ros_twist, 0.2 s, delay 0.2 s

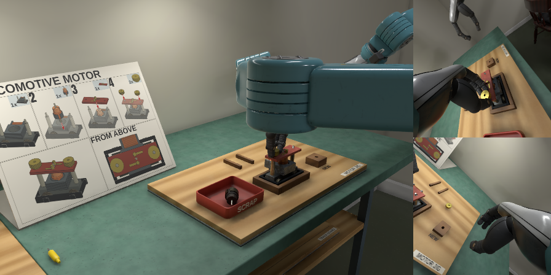R 467 -212 171, 0 0 -100, 99 -15 0, 42, tips 15 18 124, 24 76 126, 7 75 125. L 518 46 113, 0 0 -100, -18 98 0, 17, tips 15 -30 124, 23 -62 126, 6 -62 125. Base. Camera 114 822 472, 57 -74 -36, -79 -61 1

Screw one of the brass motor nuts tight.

right_twist: {linear: {x: 0.000, y: 0.000, z: 0.000}, angular: {x: 0.00, y: 0.00, z: 0.00}}
right_gripper: {position: 0.042}
right_thumb: {thumb_x: 0.000, thumb_y: 0.000, thumb_z: 0.000}
right_index: {index_x: 0.000, index_y: 0.000, index_z: 0.000}
right_middle: {middle_x: 0.000, middle_y: 0.000, middle_z: 0.000}
left_twist: {linear: {x: 0.001, y: 0.002, z: 0.001}, angular: {x: 0.01, y: 0.03, z: -2.01}}
left_gripper: {position: 0.002}
left_thumb: {thumb_x: 0.000, thumb_y: 0.000, thumb_z: 0.000}
left_index: {index_x: 0.000, index_y: 0.000, index_z: 0.000}
left_middle: {middle_x: 0.000, middle_y: 0.000, middle_z: 0.000}
cmd_vel: {linear: {x: 0.000, y: 0.000}, angular: {z: 0.00}}
